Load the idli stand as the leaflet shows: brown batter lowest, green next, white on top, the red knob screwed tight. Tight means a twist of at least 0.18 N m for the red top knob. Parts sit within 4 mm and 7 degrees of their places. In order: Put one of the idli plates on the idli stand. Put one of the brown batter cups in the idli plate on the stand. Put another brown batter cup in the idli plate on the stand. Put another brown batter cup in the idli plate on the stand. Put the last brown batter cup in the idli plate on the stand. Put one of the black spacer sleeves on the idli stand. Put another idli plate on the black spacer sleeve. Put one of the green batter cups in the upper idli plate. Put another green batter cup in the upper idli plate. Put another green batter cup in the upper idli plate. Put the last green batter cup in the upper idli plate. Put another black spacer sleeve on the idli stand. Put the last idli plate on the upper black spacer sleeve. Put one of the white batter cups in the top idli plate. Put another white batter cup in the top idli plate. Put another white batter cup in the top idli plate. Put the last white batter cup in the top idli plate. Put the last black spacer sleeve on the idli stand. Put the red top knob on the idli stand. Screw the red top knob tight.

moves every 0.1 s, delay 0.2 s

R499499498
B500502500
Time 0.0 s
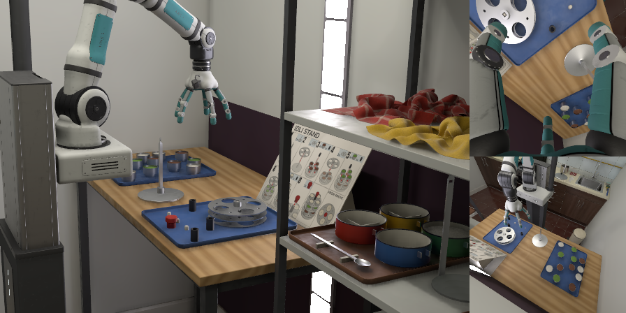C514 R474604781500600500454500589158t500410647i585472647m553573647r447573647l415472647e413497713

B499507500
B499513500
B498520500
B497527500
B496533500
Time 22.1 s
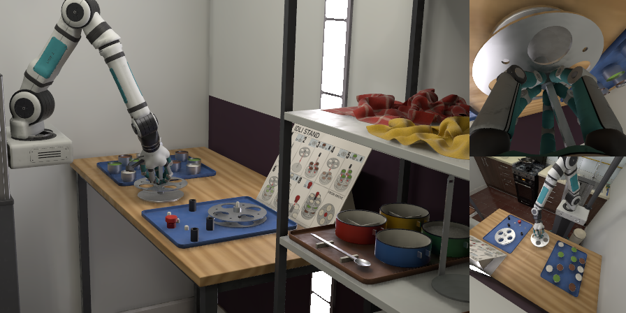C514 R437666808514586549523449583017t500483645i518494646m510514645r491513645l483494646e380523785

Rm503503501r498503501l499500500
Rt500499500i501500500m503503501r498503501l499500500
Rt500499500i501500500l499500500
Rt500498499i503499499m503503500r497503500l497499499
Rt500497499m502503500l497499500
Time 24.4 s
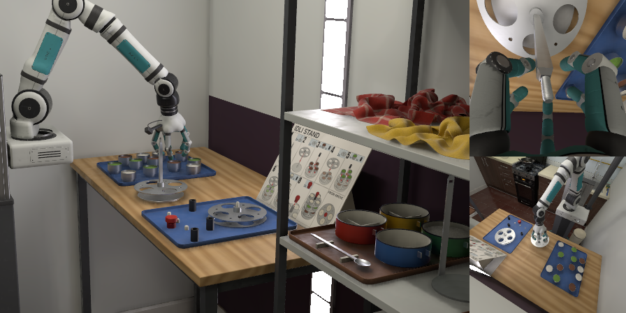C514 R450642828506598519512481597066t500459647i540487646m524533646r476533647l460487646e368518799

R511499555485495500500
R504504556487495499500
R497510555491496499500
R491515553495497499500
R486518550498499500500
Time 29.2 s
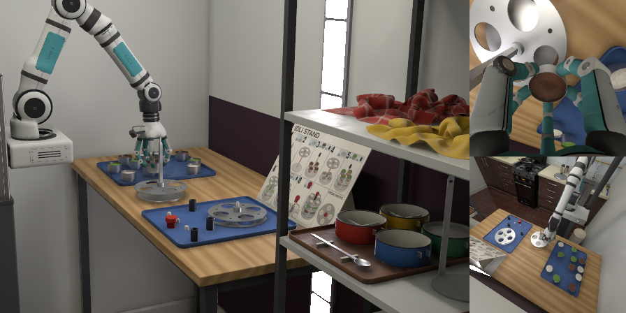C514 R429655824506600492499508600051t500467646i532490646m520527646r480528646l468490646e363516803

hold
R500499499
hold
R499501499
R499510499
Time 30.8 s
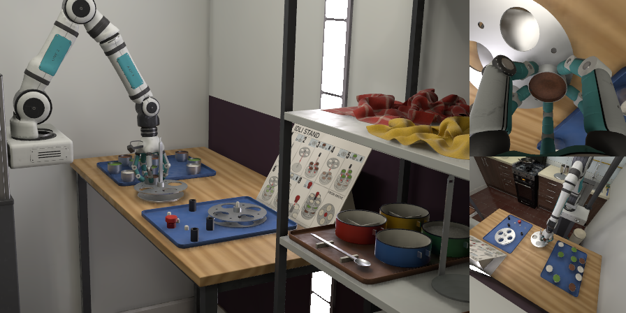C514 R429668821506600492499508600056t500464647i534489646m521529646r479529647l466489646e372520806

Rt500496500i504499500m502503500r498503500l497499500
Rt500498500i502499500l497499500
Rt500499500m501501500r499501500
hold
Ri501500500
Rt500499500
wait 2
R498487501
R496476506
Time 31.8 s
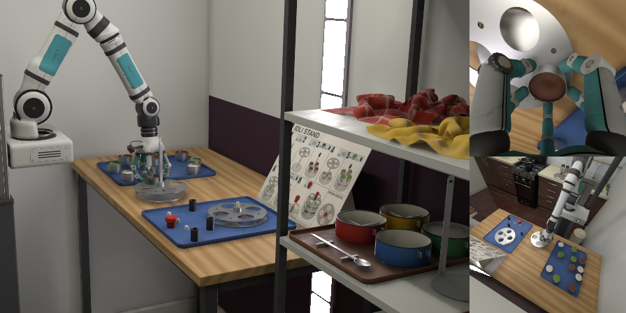C514 R428668821506600492499508600063t500460647i538488646m523531646r477532647l462488646e372520806

R490474521501500500500
R485480536501499501500t500498500i502499500m501502500r499502500l498499500
R482487545502497501500
R480493549503497501500
R480497550504497501500
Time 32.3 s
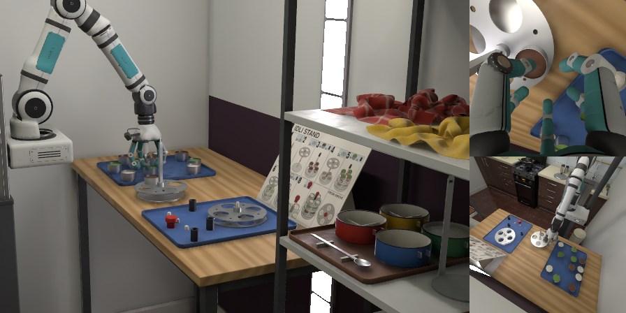C514 R423657835506600494497507600065t500459647i539488646m524533646r476533647l461488646e362516807

R480500549504497502500
R479502549504497502500
R480502550504497502500
R480502550504496502500
R480503549504496502500
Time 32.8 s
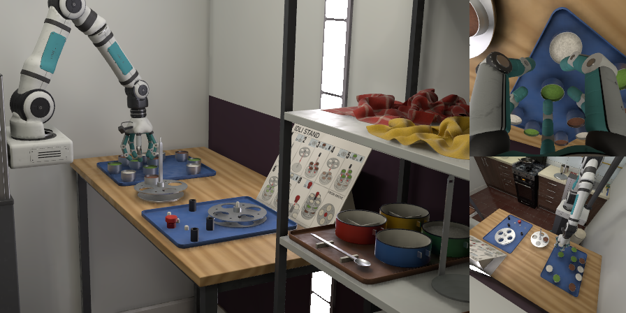C514 R412657862504600499492501600067t500458647i540487646m524533646r476534647l460487646e360518816

R480504549504497501500
R480504549504497501500
R479504549504496502500
R480503549504497502500
R481503547503497502500
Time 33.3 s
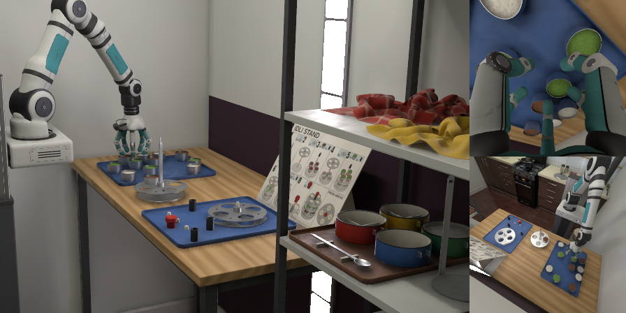C514 R400659889501600505485496599067t500458647i540487646m524533646r476534647l460487646e360522828

R483503543503497501500
R485502536503498501500
R488500528
R491499520502499501500
R494499513
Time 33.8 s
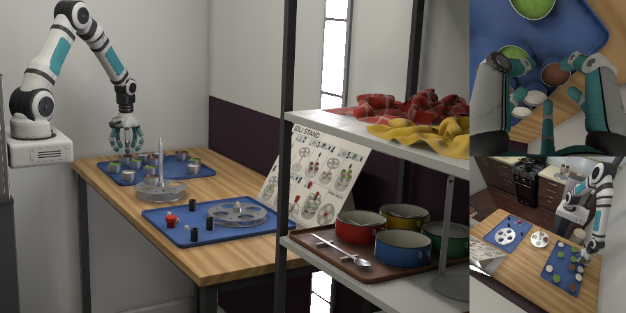C514 R392661910499600508481492598067t500458647i540487646m524533646r476534647l460487646e358528839

hold
hold
hold
R500499499
R500501498
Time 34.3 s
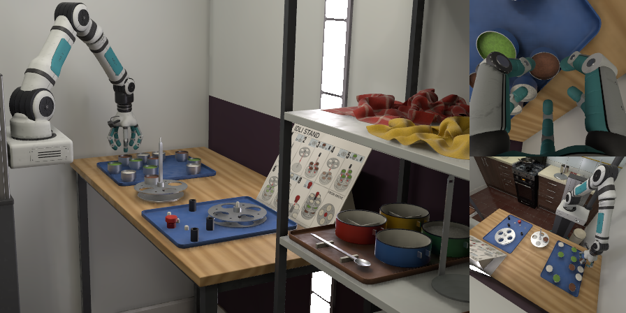C514 R390661914498600509481490598067t500458647i540487646m524533646r476534647l460487646e358529840

R499509494
R499517490
R500520492
R500519496t500502500i499500500m499499500r501498500l501500500
R499515497t500505500i496501500m497496500r503496500l504501500
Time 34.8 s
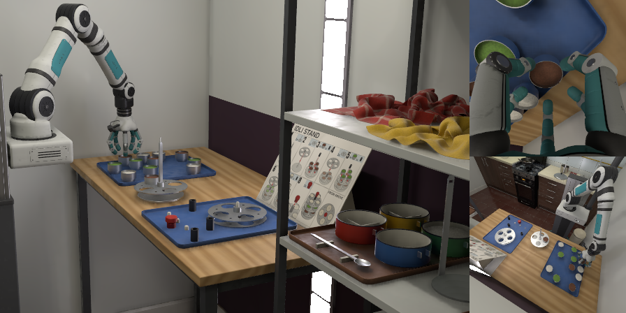C514 R390667912498600510481490598067t500458647i540487646m524533646r476534647l460487646e360531842

R499509498t500505500r503496500
R499504498t500505500i496501500m497496500r503496500l504501500
Rt500505500i496501500m497496500r503496500l504501500
R500499499t500505500i496502500m497496500r503496500l504502500
Rt500501500i496502500m501500500r500500499l504502500
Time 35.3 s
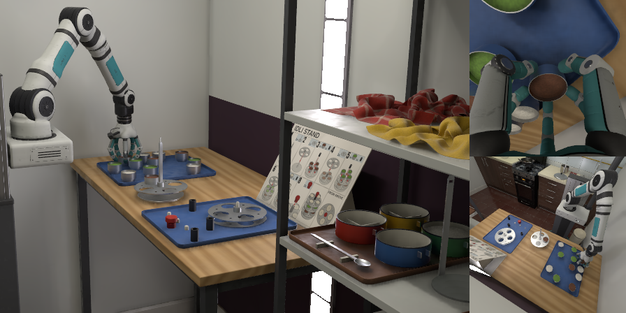C514 R390672911498600509481490598055t500465647i535488646m521529647r479529647l465488646e361533845

Rt500500499i499501500r500500499l499500500
Rt500507498i494502498m495493497r505492497l506502498
R500497499t500512496i487504495m490487494r510486495l513504495
R501485498500499500500t500515494i482505492m487483492r513482492l518506492
R504472494t500515494l517506493
R513467483500498500500r512484492
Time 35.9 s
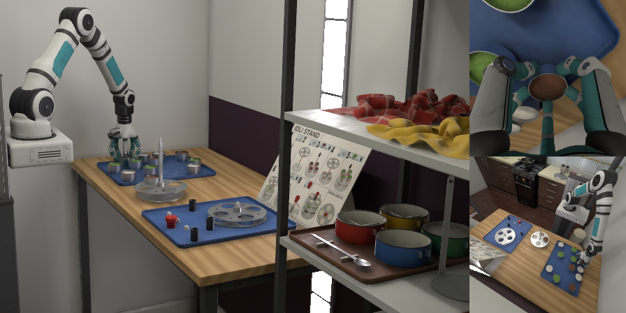C514 R390672911498600509481490598052t500466647i532490646m520528646r480528646l468489646e360532844

R522469472500497500500
R530476464500496500500
R533484460500495500500
R533489458500495500500
R532491457499496499500
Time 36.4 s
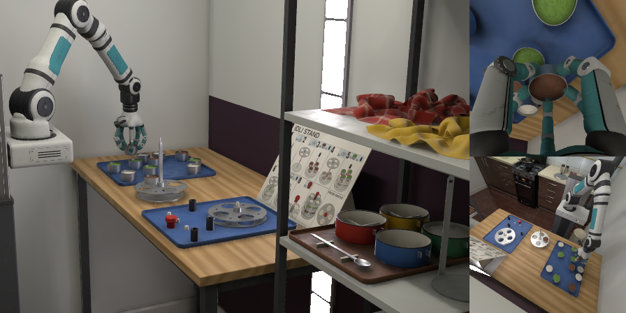C514 R401657899498600510475490596052t500467647i532490646m520527646r480528646l468489646e361524830

R532492457499496499500
R533493457500495500500
R533494456500495500500
R532495455499495499500
R531495456499495499500
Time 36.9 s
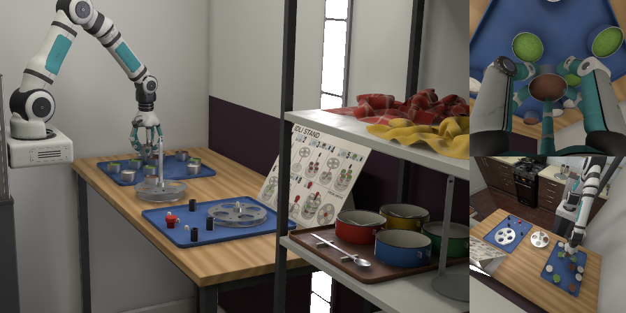C514 R419653877497599510467490594052t500467647i532490646m520527646r480528646l468489646e366521819

R531495456500495500500
R532495455500495500500
R531495455499495499500
R531495455499496499500m487485492
R530496455499496500500
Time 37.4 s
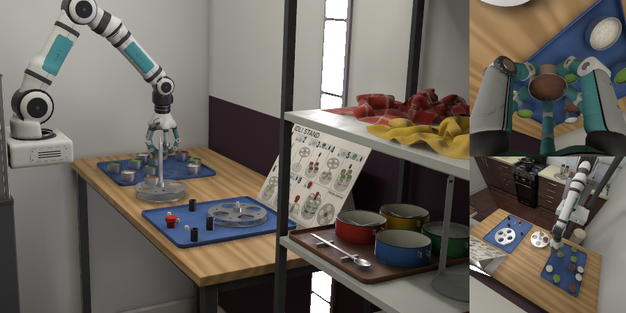C514 R437651854496599509458490590052t500467647i532490646m520527646r480528646l468489646e372521811

R530497454500495500500
R529497453500495500500
R528496453499495499500
R526496453499495499500
R523497452500496500500
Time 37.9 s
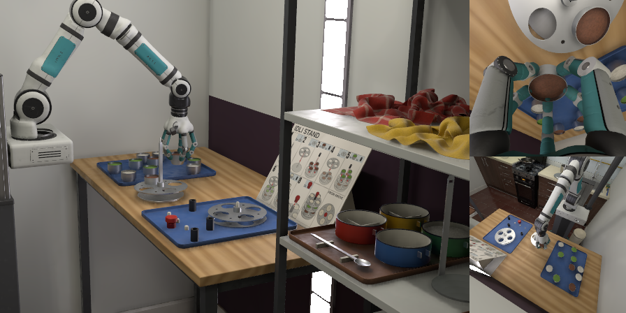C514 R453650830495599509450490586052t500467647i532490646m520528646r480528646l468489646e380524803

R520499450500496500500
R510501451499496499500
R498503456499496499500
R480505469
R467507482500498500500
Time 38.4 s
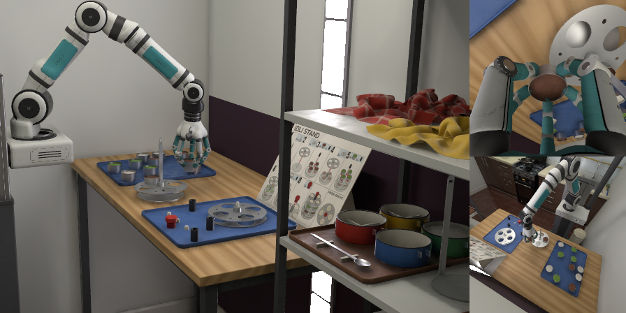C514 R463650805495600508444490582052t500467647i532490646m520528646r480528646l468489646e384526794

R464508493499498500500
R469508499
R479508501
R488507500
R494504500
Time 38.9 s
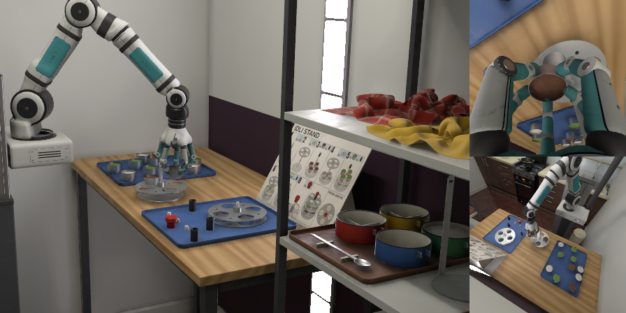C514 R448654798495600508441491580052t500467647i532490646m520528646r480528646l468489646e377522792

hold
Ri483504493m488485493r513485492l516507493
hold
R499501499
R499509499
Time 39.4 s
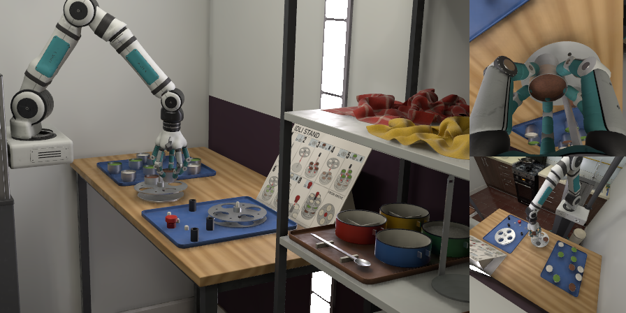C514 R446656798495600507441491580052t500467647i532490646m520528646r480528646l468490646e377522792

R500518499501499500500
R500522499
R499521499
R499515499
R499510499t500511496i487503495m490489495r510488495l513505495
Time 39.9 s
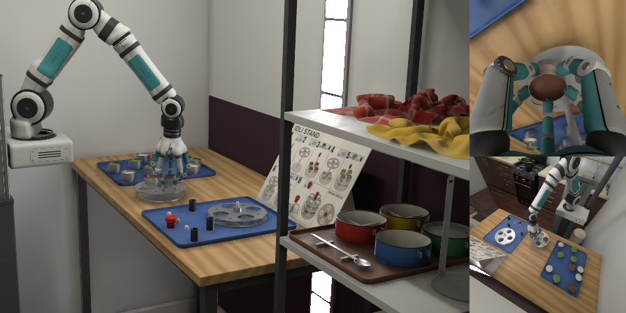C514 R447664798494599508440490580052t500467647i532490646m520528646r480528646l468490646e383525792

Rt500504499i496501499m497496499r503496499l504502499
R499501500t500499500i501500500m501500500r500501500l499500500
hold
Rt500499500m500500499r500500499
Ri501500500m500501500r500500499l499500500
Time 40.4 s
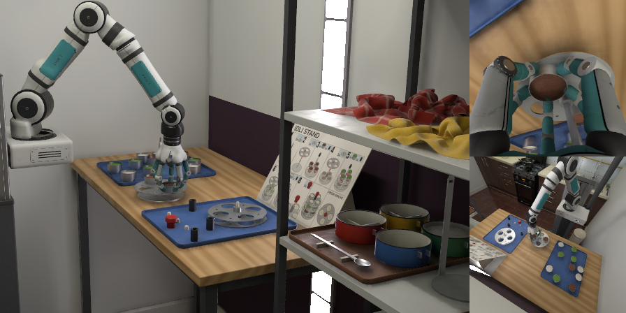C514 R447668798494600508440490580056t500465647i534489646m522529647r479530647l466489646e385527792

Rt500497500i502499500m501503500r498502500l497499500
Rt500496500i504499500m502504500r498503500l496499500
Ri503499500m502502500l497499500
Rm501501500r499501500l499500500
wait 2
R502487498
R507475498
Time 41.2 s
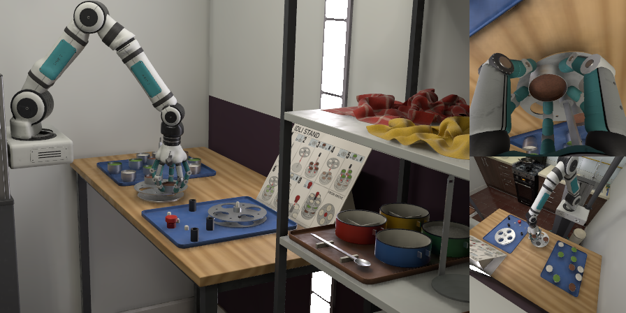C514 R447668798494600508440490580063t500461647i537488646m523532647r477532647l463488646e385527792

R521471500l500499500
R533474505t500499499i501499500m501501500r499501500l499499500
R533481521500500499500t500498499i502499500m501502500l498499500
R525487537t500498500
R513492549500501499500
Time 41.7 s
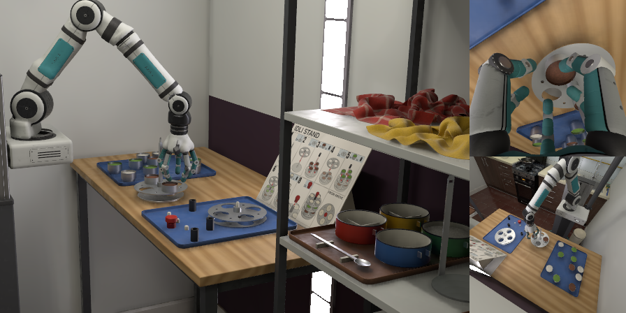C514 R457656799495600508440490580064t500460646i538488646m524532647r477533647l462488646e384526793

R505495553500501498500
R500498555
R498499555
R496500555501500498500
R494501554
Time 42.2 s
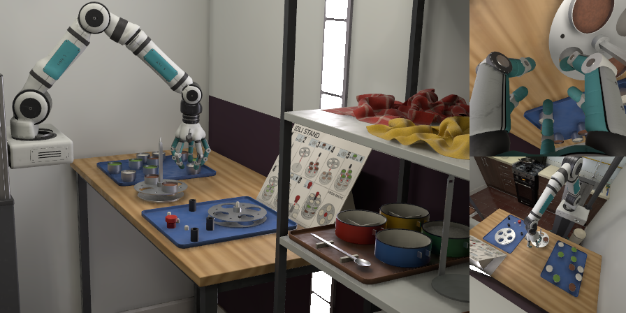C514 R462653827497600507441492580067t500459647i539487646m524534647r476533647l461487646e386528805

R493501554501501498500
R493501554
R492501553
R492501553501500498500
R492502553
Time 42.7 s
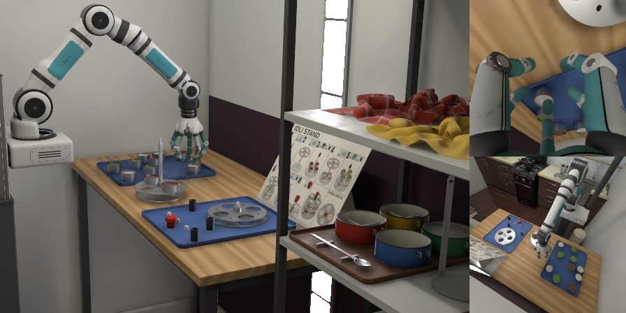C514 R459654856500600508441494581067t500459647i539487646m524534647r476533647l461487646e385531817

R492502554
R492503553500501499500
R491502553500501498500
R491502553
R491503553501500499500
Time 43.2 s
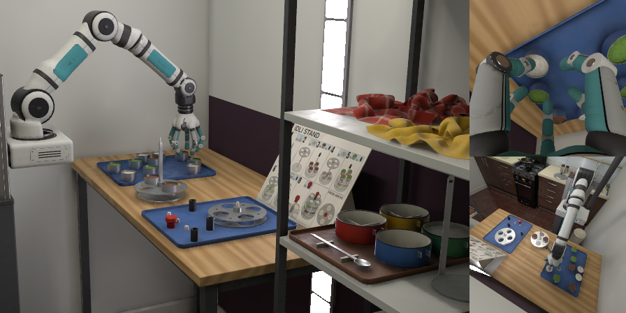C514 R454656885502600507442496581067t500459647i539487646m524534647r476533647l461487646e384538831

R491504553501500499500
R491503552501500498500
R491503550
R492504547
R494505539501500499500
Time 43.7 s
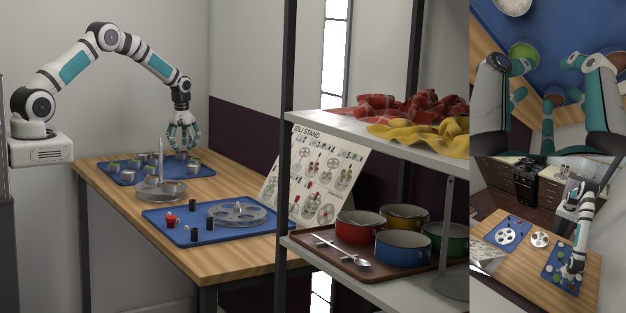C514 R449658914505600507442497581067t500459647i539487646m524534647r476533647l461487646e384549845

R495504530
R496503521
R497502513
R499500506
hold
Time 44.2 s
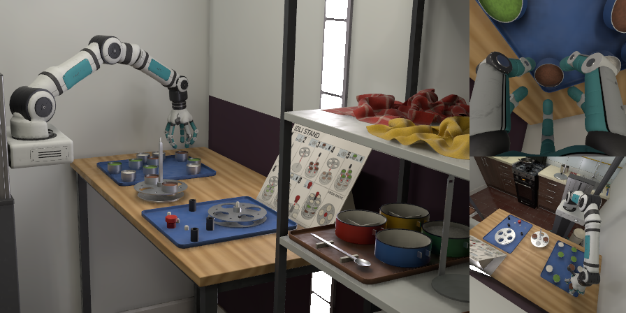C514 R446661932506600507442497581067t500459647i539487646m524534647r476533647l461487646e384559854

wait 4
R500499498
hold
R500498498
hold
hold
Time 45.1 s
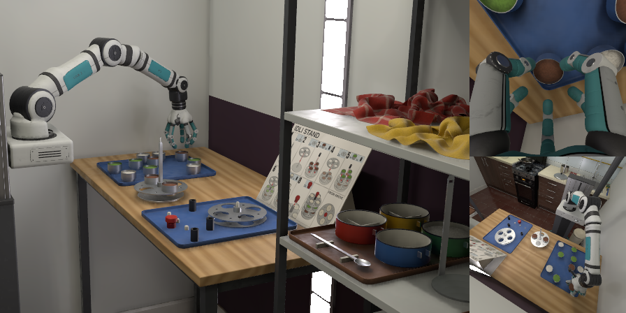C514 R446661933506600508442497581067t500459647i539487646m524534647r476533647l461487646e384560854

R500509499500501500500
R501518500
R501522500
R500519500t500502500i499501500m499498500r501498500l501500500
R499514499t500505500i496502500m497496500r503496500l504501500
